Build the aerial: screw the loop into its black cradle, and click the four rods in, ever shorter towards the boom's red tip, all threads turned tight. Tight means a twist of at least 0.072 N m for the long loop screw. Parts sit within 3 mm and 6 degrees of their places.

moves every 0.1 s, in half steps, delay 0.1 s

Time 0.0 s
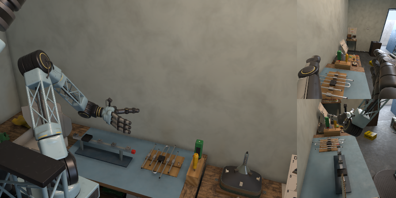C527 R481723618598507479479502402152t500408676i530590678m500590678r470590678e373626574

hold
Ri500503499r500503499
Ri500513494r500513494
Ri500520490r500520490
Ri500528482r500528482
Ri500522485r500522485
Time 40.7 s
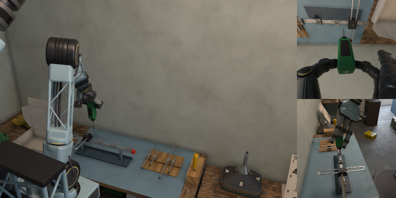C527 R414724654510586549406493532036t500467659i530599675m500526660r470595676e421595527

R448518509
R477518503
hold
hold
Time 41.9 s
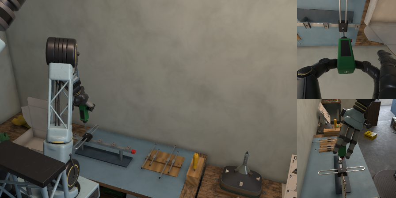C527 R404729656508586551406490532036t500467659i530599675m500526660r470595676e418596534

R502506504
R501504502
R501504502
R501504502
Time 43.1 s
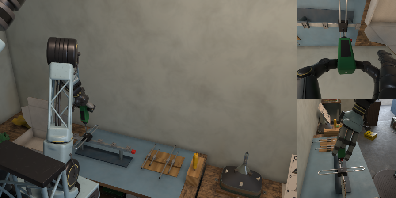C527 R404732657508586551406490532036t500468658i530599675m500527660r470595676e418597536

hold
R502508499
hold
hold
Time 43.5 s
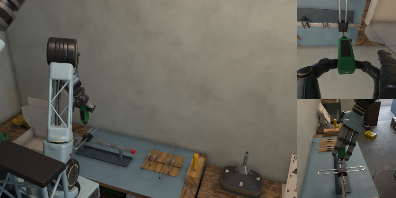C527 R404732657508586551406490532036t500468658i530599675m500527660r470595676e418597536

hold
hold
R502508499
hold
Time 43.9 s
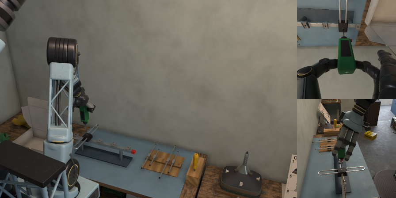C527 R404732657508586551406490532036t500468658i530599675m500527660r470595676e418597536

hold
hold
R503508501
hold
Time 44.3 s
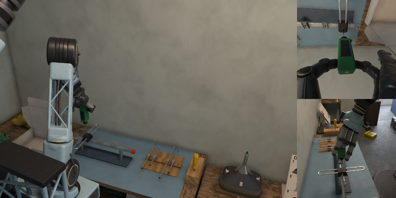C527 R404732657508586551406490532036t500468658i530599675m500527660r470595676e418597536

hold
R502508499
hold
hold
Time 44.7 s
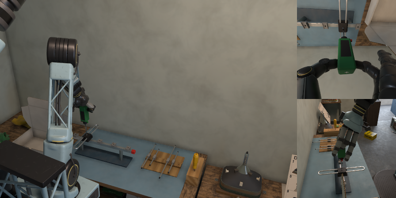C527 R404732657508586551406490532036t500468658i530599675m500527660r470595676e418597536

hold
hold
R503508501
hold
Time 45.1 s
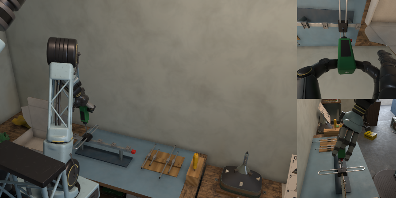C527 R404732657508586551406490532036t500468658i530599675m500527660r470595676e418597537

R502508499
R502508499
hold
hold
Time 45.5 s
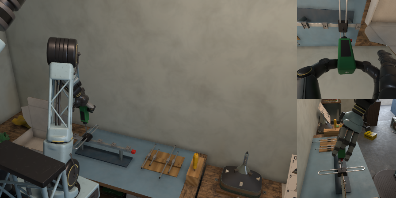C527 R404732657508586551406490532036t500468658i530599675m500527659r470595676e418597537

hold
hold
R503508501
hold
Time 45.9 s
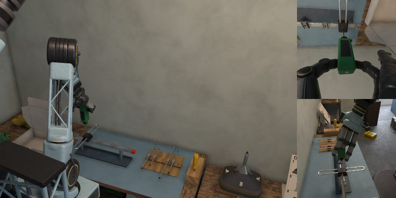C527 R404732657508586551406490532036t500468658i530599675m500527660r470595676e418597537

hold
R502508499
hold
hold
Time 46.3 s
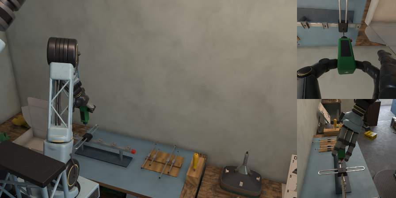C527 R404733657508586551406490532036t500468658i530599675m500527659r470595676e418597537

hold
hold
hold
hold
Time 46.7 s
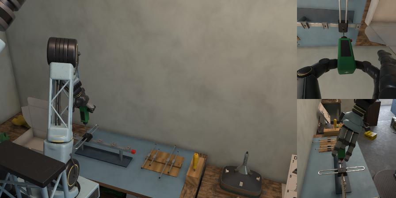C527 R404733657508586551406490532036t500468658i530599675m500527659r470595676e418597537

R502508499
hold
hold
hold
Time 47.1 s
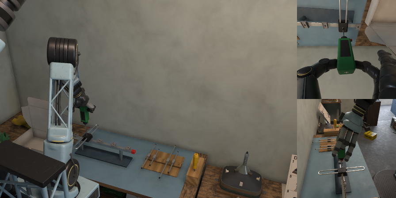C527 R404733657508586551405491531036t500467658i530599675m500526659r470595676e418597537

Rm500477492
hold
hold
R502508499499504503500
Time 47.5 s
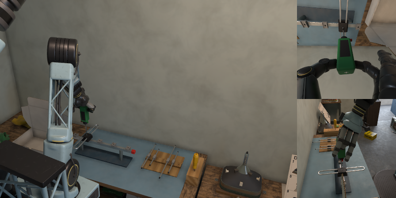C527 R404733657508586551405491530036t500467658i530599675m500526659r470595676e418597537

hold
hold
hold
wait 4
R502504499500494500500
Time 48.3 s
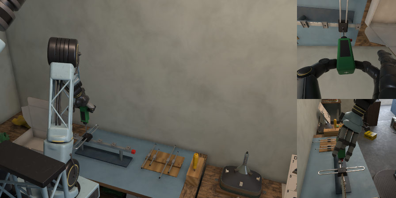C527 R404733657508586551405490530036t500467658i530599675m500526659r470595676e418597537

R502502499500486500500
R502494499499490503500
R502484499
R510470497
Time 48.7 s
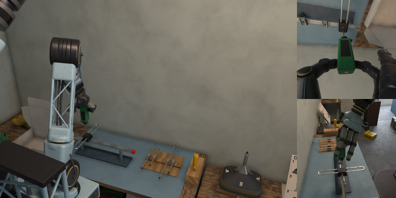C527 R404732657503586551403490523036t500467658i530599675m500526660r470595676e421597536

R523462492
R554474487500502500500
R579490483
R591500480e517496477
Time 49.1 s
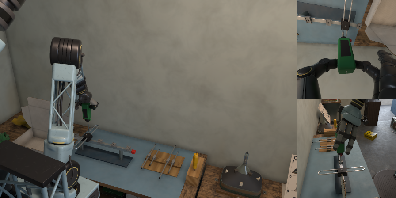C527 R410726656504586551403490524036t500467658i530599675m500526661r470595676e424596531

R593502479500502500500e509496479
R593504479e511498483
R601508477499502498500e516500487
R607510476499504498500e519500490
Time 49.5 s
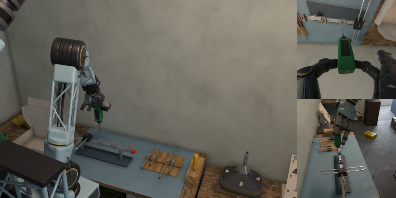C527 R432728651504586551404489525036t500467658i530599675m500526661r470595676e428595525

R607510476e523502492
R604510475499502498500e525502496
R598508476499502498500e526504498
R594508478e530506498
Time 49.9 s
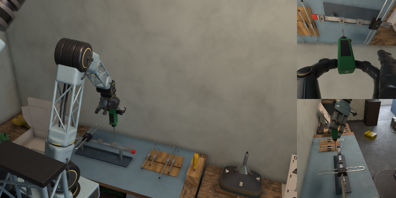C527 R452730647505586551404490526036t500467658i530599675m500526661r470595676e433595524

R594510478499502498500e540508495
R596510477500504500500e548510493
R599510478e552512491
R602508476e556514491
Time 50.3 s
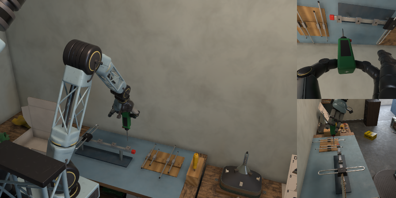C527 R473732642506586551404490528036t500467658i530599675m500526661r470595676e442597523

R604510475499502498500
R607510476501504497500
R605512477
R605510477500504500500
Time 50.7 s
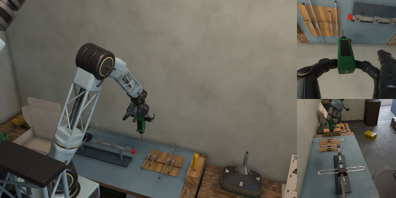C527 R496735637507586551405491529036t500467658i530599675m500526661r470595676e455600521

R606510474t500516492m500478491
R604510475
R604510475502502499500
R604510475500504500500
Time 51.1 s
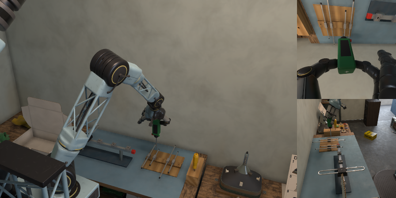C527 R522738631507586551405490531036t500467658i530599675m500526661r470595676e472608517

R605510477e549530495
R603510478499502498500e550532496
R604510475501502497500e553534493
R606508474502504499500e552536491
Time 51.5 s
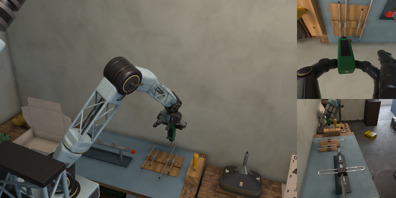C527 R542740627508586550406490532036t500467658i530599675m500526661r470595676e481613516

R604510475
R603510478
R602510476499502498500
R596510477
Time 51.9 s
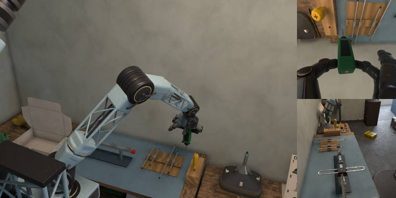C527 R565743622509586551406490533036t500467658i530599675m500526661r470595676e493622514

R569520484
R538528491502504499500
R514520497
hold
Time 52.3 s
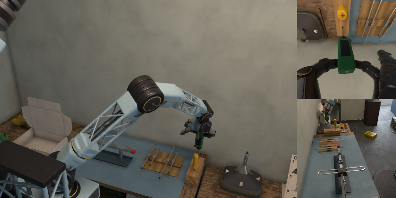C527 R581747619509586551407490534036t500467658i530599675m500526661r470595676e502630513

R497496499499500498500
hold
hold
hold
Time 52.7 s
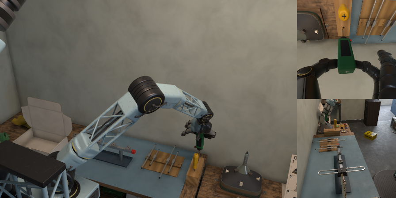C527 R581748618510586551407490535036t500467658i530599675m500526661r470595676e502631513

R498502496501500502500
R497506495503500505500
R498512496
R500520500
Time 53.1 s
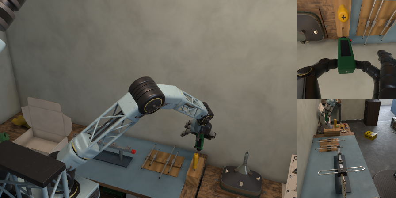C527 R581749618508585551407488535036t500467658i530599675m500526661r470595676e503632512

R498536501
R500550500
R500554500
R498552501
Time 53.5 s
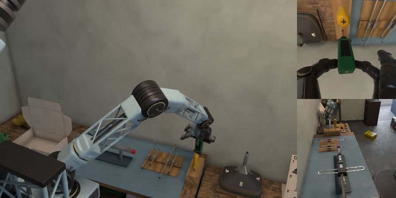C527 R581757618508585552407488535036t500467658i530599675m500526661r470595676e506635512

R500538500
R499522498e507510510
R499508498
hold
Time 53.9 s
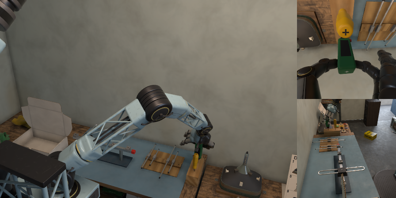C527 R581766618508585552407488535036t500467658i530599675m500526661r470595676e510640513

R499500498498500501500m500477490
hold
hold
R500500500502500499500t500512495m500482493
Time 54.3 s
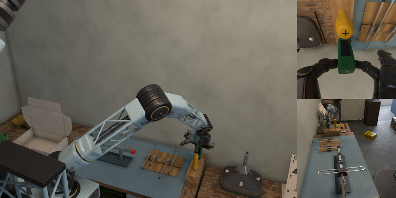C527 R580766618508586551407488535036t500467658i530599675m500527661r470595676e509640514

Rt500504498m500493498
Rt500499500m500499500
Rm500501500
Rt500499500
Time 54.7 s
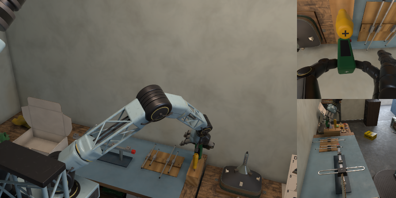C527 R580766618508585552407488535039t500465658i530599675m500528661r470595676e510640514

R500498500m500501500
R500490500t500497500m500502500
R500480500498500501500t500494502i500508495m500508500r500510495
R498466501495508503500t500492505i500514491m500511503r500519489
R497456504490516503500t500497503i500515490m500507503r500520488
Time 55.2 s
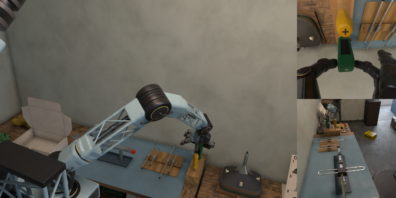C527 R581764618508585551407488535044t500463659i530600674m500531661r470596675e509639514

R489454506488518504500t500501500i500516489r500519487
R481460507488518504500i500513490m500499500
R469478510487524505500t500502499i500509493r500508493
R456492516483530507500i500504496r500504496
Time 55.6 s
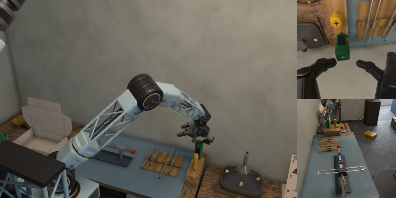C527 R579755619511589544413488547054t500461661i530620661m500538664r470620661e499630522

R449498520482532509500i500504496r500503498
R448500518482532509500i500503497
R451504514483532511500t500500501i500505496
R452510516484532513500
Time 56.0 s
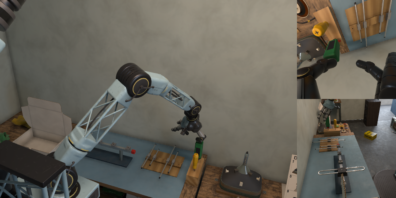C527 R567754622514595529429490569052t500461660i530621660m500537664r470625657e484624540

R455518517484532513500t500500501i500503497
R458526515485532515500
R462532513486530516500r500501499
R470538511488530515500
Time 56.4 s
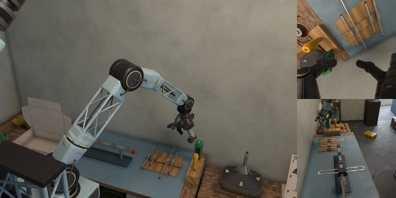C527 R559758625510598517446491584053t500461662i530625657m500537664r470624658e480625549

R476542510490532515500
R475544509490532516500
R477544508491532518500
R480546506492532520500
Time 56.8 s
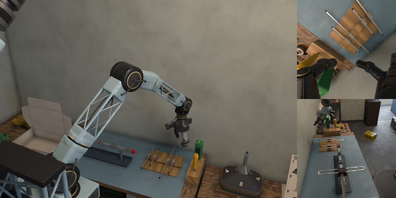C527 R552768627500600507472494596052t500461662i530625657m500537664r470623658e480634560

R480546508494530519500r500502498
R479546507497530520500
R479544507499532519500e519536519
R479544504499532519500
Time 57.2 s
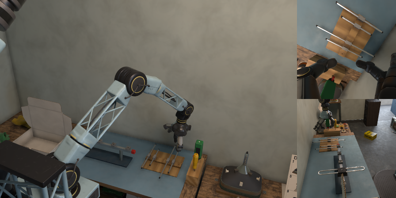C527 R548776628489599504494495600052t500461662i530625657m500537664r470623659e484640564

R479544507499530519500
R479546504500530518500
R479546504502526517500
R478544505503520514500
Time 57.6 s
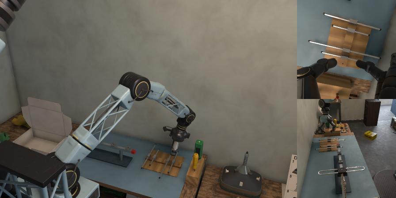C527 R543786629476597507518498598052t500461662i530625657m500537664r470623659e489648567

R480542506504518512500
R482536505503518510500
R489520501
R496506500501504502500
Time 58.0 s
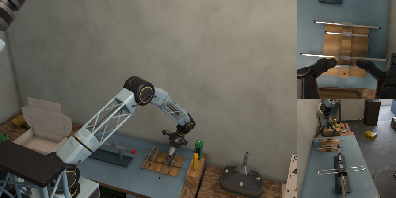C527 R538795631469594512533498595052t500461662i530625657m500537664r470623659e493653567

R500498500
hold
hold
hold
R500514500t500503496m500496496r500502498
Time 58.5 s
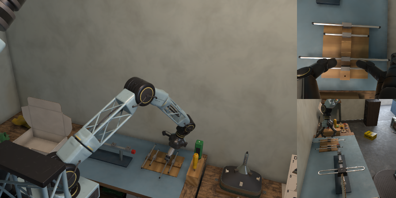C527 R538796631468594513534498594052t500461662i530625657m500537664r470623659e493653567

R500528500t500505496m500495496
R498534501
R498532501m500496500
R498528501m500495500
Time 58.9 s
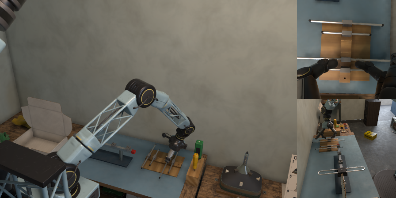C527 R538802631468594513534498594044t500466658i530625657m500533660r470622659e495658568

R500524500
R500516500t500502501m500497500
R500510500t500502500m500499500
R500504500t500504499i500497502m500496498r500501499
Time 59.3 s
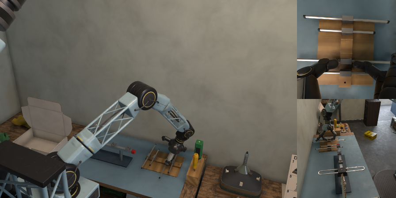C527 R538806631468594513534498594039t500466658i530625657m500528660r470622660e496660568

Rt500506498i500493506m500492497r500498502
Rt500509497i500493506m500488495r500494505
Rt500507498i500492506m500491497r500492506
Rt500499502i500505496m500506503r500503497
